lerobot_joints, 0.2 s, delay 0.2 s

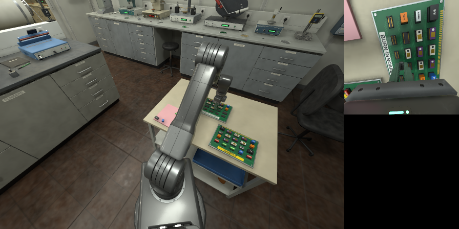R joints 34 61 62 0 58 -82, 547 -402 71, 0 1 -100, 74 -67 0, 12. Torso joints 408. Base. Camera -90 -10 737, 66 -6 -75, -9 -100 0
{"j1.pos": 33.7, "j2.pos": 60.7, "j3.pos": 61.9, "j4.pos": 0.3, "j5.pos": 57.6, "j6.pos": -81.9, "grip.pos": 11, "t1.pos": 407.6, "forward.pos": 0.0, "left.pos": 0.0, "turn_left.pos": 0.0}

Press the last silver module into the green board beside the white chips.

{"j1.pos": 36.3, "j2.pos": 64.2, "j3.pos": 55.6, "j4.pos": 0.2, "j5.pos": 60.2, "j6.pos": -88.2, "grip.pos": 0, "t1.pos": 407.6, "forward.pos": -0.1, "left.pos": -0.1, "turn_left.pos": 0.0}
